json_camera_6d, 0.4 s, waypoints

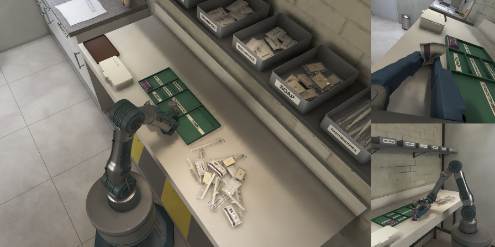R -203 -91 1769, -50 -42 76, 84 -45 31, 21. Base. Camera 1422, 0 -58 -81
{"arm": {"position": [-0.203, -0.091, 1.769], "rotation": [-0.212, -0.788, -0.579, 0.839, -0.450, 0.306], "gripper": 0.021}, "base": [0.000, 0.000, 0.000]}

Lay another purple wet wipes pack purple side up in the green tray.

{"arm": {"position": [-0.201, -0.088, 1.767], "rotation": [-0.211, -0.788, -0.578, 0.839, -0.450, 0.307], "gripper": 0.052}, "base": [0.000, 0.000, 0.000]}
